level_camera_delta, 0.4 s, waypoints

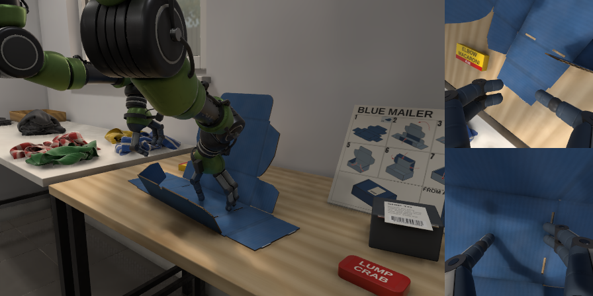R -16 309 789, 17 97 18, 81 -3 -59, 80, tips 0 -49 145, 12 47 147, -12 48 146. L -220 217 972, 25 92 30, -35 38 -86, 46, tips 0 32 129, 12 -30 131, -12 -31 130. Base. Camera 330, 0 21 98, 100 -1 0

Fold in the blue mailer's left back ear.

R502513495499499499517t500497500i500500500m500528495 L497505526493461494501t500500500i500500500m500500500 B500500500
